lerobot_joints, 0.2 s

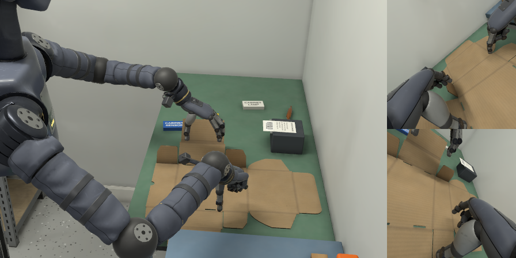R joints 48 30 -58 89 57 -53 -4, 589 -61 871, 7 7 -100, 64 76 9, 58, tips 15 -3 125, 15 96 126, 7 43 74, -10 40 66, -21 39 60. L joints 48 45 -54 111 40 -69 37, 563 160 940, 7 -2 -100, -95 32 -8, 88, tips 15 3 124, 21 -99 125, 4 -100 125, -12 -101 122, -28 -101 104. Torso joints 723. Base. Camera 240 -1197 1785, 18 84 -50, 98 -20 2
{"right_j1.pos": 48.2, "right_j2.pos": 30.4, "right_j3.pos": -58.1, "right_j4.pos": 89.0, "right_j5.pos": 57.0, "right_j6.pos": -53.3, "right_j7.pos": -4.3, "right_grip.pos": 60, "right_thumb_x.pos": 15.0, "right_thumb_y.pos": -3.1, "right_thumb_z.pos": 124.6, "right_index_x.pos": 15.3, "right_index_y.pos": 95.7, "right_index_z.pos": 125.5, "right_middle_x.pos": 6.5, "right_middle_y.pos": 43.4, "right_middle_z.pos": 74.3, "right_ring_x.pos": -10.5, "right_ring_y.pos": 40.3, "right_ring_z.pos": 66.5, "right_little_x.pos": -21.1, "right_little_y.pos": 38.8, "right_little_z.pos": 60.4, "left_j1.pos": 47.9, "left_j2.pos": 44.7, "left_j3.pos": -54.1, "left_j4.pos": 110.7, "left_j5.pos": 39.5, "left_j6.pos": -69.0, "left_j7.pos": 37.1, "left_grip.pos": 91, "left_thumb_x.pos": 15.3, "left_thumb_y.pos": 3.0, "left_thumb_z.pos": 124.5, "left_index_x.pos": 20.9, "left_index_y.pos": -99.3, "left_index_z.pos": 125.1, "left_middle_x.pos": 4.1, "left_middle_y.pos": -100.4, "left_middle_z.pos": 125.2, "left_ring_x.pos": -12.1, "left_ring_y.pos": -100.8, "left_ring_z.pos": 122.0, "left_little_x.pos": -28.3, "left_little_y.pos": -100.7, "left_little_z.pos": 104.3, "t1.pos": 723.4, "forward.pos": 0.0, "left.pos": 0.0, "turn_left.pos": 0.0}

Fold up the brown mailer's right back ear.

{"right_j1.pos": 47.4, "right_j2.pos": 31.2, "right_j3.pos": -57.7, "right_j4.pos": 88.5, "right_j5.pos": 56.0, "right_j6.pos": -51.4, "right_j7.pos": -4.8, "right_grip.pos": 45, "right_thumb_x.pos": 15.0, "right_thumb_y.pos": 8.2, "right_thumb_z.pos": 117.4, "right_index_x.pos": 15.3, "right_index_y.pos": 84.7, "right_index_z.pos": 116.8, "right_middle_x.pos": 6.4, "right_middle_y.pos": 43.9, "right_middle_z.pos": 74.9, "right_ring_x.pos": -10.5, "right_ring_y.pos": 40.4, "right_ring_z.pos": 66.5, "right_little_x.pos": -20.7, "right_little_y.pos": 38.5, "right_little_z.pos": 60.5, "left_j1.pos": 48.2, "left_j2.pos": 44.3, "left_j3.pos": -55.9, "left_j4.pos": 106.9, "left_j5.pos": 45.2, "left_j6.pos": -64.0, "left_j7.pos": 27.0, "left_grip.pos": 70, "left_thumb_x.pos": 15.3, "left_thumb_y.pos": -9.2, "left_thumb_z.pos": 124.4, "left_index_x.pos": 20.9, "left_index_y.pos": -86.0, "left_index_z.pos": 125.0, "left_middle_x.pos": 4.1, "left_middle_y.pos": -88.5, "left_middle_z.pos": 125.1, "left_ring_x.pos": -12.1, "left_ring_y.pos": -90.1, "left_ring_z.pos": 121.9, "left_little_x.pos": -27.3, "left_little_y.pos": -92.2, "left_little_z.pos": 108.3, "t1.pos": 723.4, "forward.pos": 0.0, "left.pos": 0.0, "turn_left.pos": 0.0}
